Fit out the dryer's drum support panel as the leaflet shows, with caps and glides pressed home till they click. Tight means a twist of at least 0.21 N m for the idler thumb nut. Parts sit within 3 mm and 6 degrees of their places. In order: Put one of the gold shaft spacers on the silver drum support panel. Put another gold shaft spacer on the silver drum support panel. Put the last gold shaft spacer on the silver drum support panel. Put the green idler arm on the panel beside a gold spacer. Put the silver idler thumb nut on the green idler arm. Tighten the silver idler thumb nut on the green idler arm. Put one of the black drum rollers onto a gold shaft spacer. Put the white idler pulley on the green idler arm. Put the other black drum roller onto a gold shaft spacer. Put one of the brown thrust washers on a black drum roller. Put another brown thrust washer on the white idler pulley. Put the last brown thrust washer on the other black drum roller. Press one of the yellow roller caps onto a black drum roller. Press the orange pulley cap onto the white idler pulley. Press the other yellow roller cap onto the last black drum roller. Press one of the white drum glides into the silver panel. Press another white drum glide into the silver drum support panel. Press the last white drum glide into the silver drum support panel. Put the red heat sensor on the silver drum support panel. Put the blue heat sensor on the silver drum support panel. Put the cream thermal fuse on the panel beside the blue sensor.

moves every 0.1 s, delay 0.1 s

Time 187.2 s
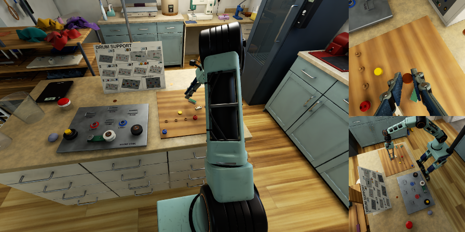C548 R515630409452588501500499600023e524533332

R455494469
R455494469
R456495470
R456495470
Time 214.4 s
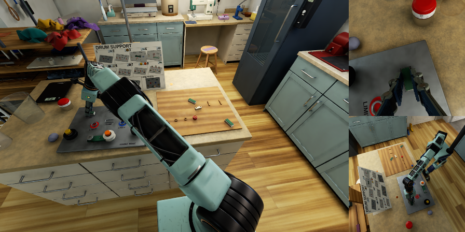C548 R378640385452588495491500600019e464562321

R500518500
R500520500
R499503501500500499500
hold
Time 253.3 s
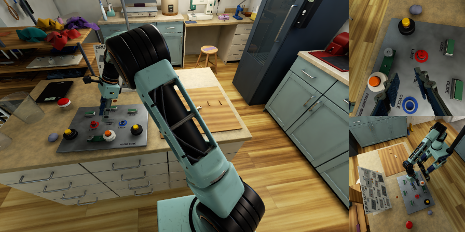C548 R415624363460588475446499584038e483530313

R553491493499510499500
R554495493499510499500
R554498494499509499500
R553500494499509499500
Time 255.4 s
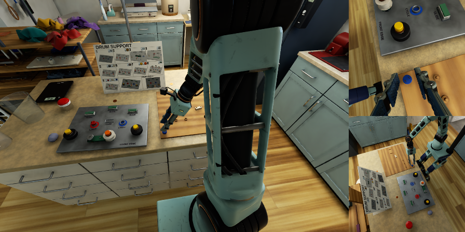C548 R486632355453588496490500600038e515507297

R500517498
R500517498
R500513499500501500500
R500508499
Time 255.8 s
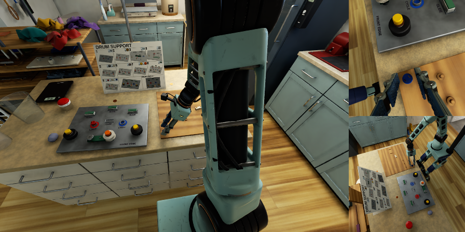C548 R486639354453588496491500600038e514509301

R500505500500500500500
R500503500
hold
hold
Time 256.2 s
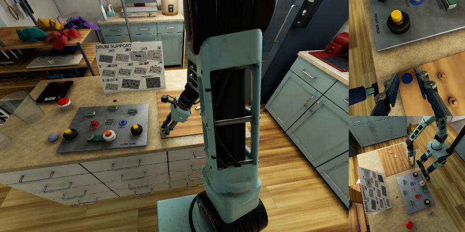C548 R486641354453588496491500600038e514510303

R500500500500500500481
hold
hold
hold
hold
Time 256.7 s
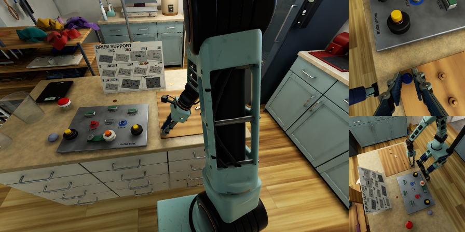C548 R486641354453588496491500600023e514510303

hold
R500499500500500500494
hold
R500500500
hold
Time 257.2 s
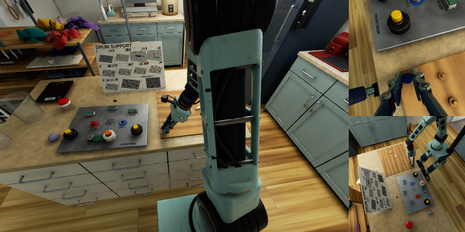C548 R486641354453588496491500600023e514510303

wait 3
R500492500
R499483501500498500500
R490476503500492500500
R480474505500486500500
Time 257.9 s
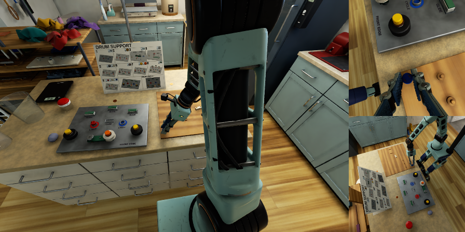C548 R486638354453588495490500599023e514509301

R471477508500483500500
R466481509500482500500
R463486510499481500500
R462489510500481501500
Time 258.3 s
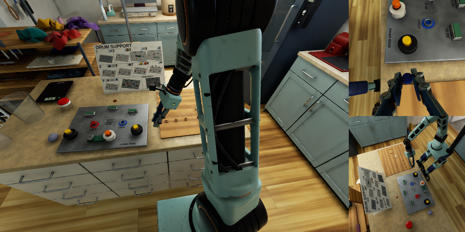C548 R474627357456588484466500594023e511510301

R461493511500482501500
R461495510500482501500
R461500511500482500500
R461504511500482500500
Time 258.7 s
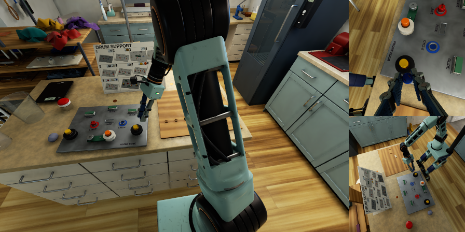C548 R457623361462588472441501580023e502516309

R461507510500482501500
R463510510501483501500
R465512510501483501500
R469513509500485501500
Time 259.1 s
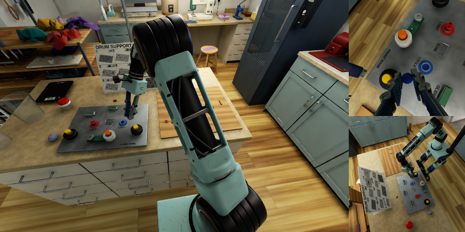C548 R440626366472588462421501561023e492529319

R476513507500488501500
R483513505501491501500
R490512503501494501500
R495510501
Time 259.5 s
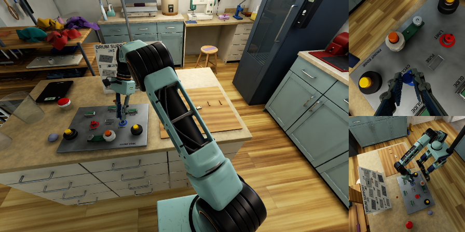C548 R430632369479588458410500544023e484543326

R498505500
hold
hold
hold
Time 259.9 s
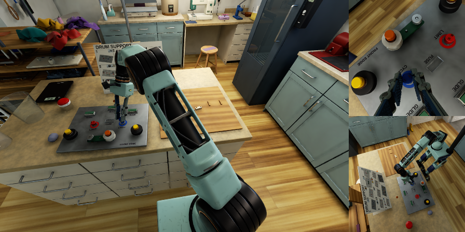C548 R428635370480588458409500542023e483545327

R500501501
R500503501
R500505501
R500505500
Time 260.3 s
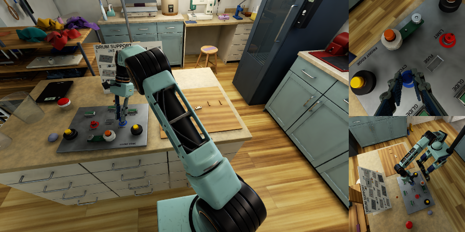C548 R428636370480588457409500542023e483546327

R500505500
R500505500e496502499
R500506500
R500506500
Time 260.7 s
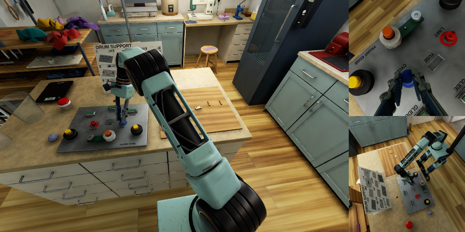C548 R428638370480588458409499542023e482547327

R501505501
R500503500
R500502500
hold
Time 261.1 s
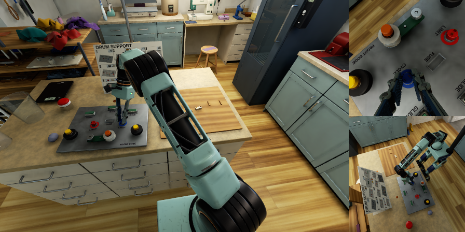C548 R428640370480588458409499542023e482547327

hold
R500501500500500500510
hold
hold
hold
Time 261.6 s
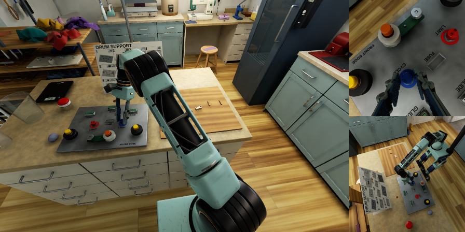C548 R428640370480588458409499542033e482547327

R500497500
R500488500
R505481502500502500495
R521478506500506500500
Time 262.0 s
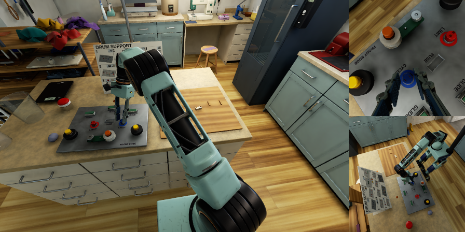C548 R428636370479588458410499543033e482546327

R536479510500509500500
R546486512500510500500
R550494514499510500500
R552498515499510500500
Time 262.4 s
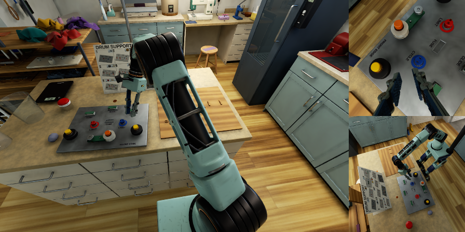C548 R445629374474588461416499555028e491537325

R552499514500510500500
R553499514500511499500
R552499514500511499500
R552499515500510500500
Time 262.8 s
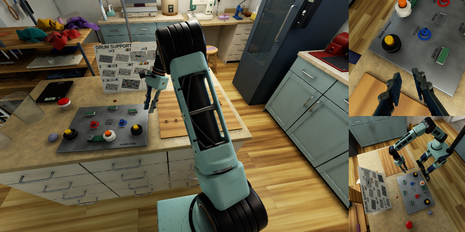C548 R468629381468588466426499568028e502531326

R551499514499510500500e519499505
R553499514499511499500
R551499514500510499500
R552499515500510500500
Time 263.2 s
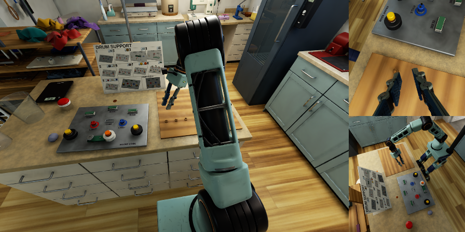C548 R491628387462588471438500579028e512530328

R552499515500511500500
R551500514500511500500
R550500513500510499500
R548500513500510499500
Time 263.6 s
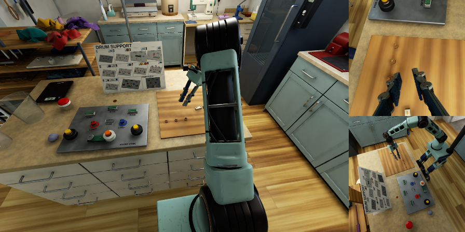C548 R514628394458588477452500588028e522532331

R543502512500509500500
R535505510500507500500
R526508507500505500500
R515509504
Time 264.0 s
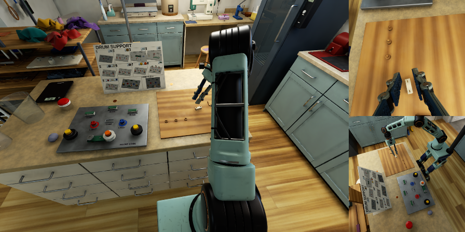C548 R531629399455588482463500593028e532536335

R506508502
R501505501
hold
hold
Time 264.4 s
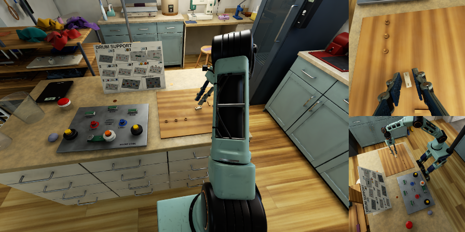C548 R534632400455588483464500593028e534538336

R500503499
R501508498
R501514498
R501517498
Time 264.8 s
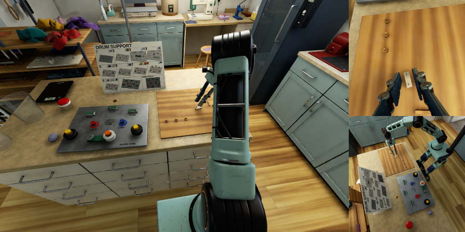C548 R534634399455588483464500593028e534539336

R501516498
R500513499
R500509500
R500506500
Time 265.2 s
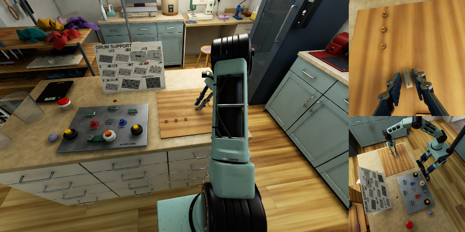C548 R534641399455588483464500593028e535541338

hold
hold
R500500500500500499481
hold
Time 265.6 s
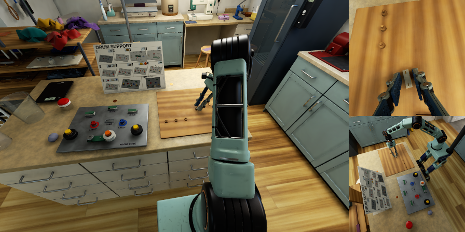C548 R535642399455588483464500593028e535542338

hold
hold
hold
hold
R500500500500500501495
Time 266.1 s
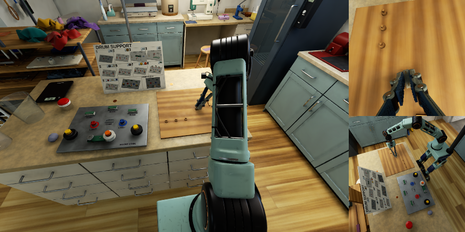C548 R535642399456588483464500593013e534541338

hold
hold
hold
hold
R500492500
